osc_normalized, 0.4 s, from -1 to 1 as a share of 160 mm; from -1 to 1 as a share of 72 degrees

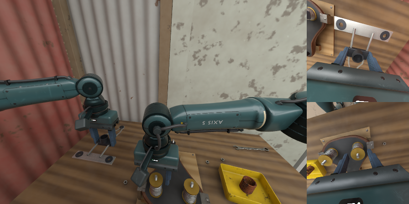R 324 46 130, 1 0 -100, 0 100 0, 56. L 384 245 182, 1 0 -100, -1 100 0, 56. Base. Camera 121 17 468, 90 17 -40, 18 -98 0

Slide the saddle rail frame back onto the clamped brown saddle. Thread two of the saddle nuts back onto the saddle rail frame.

[0.193, -0.270, 0.234, -0.002, 0.000, -0.017, 0.49, 0.000, 0.000, 0.000, 0.000, 0.000, 0.000, 0.17, 0.000, 0.000, 0.000]
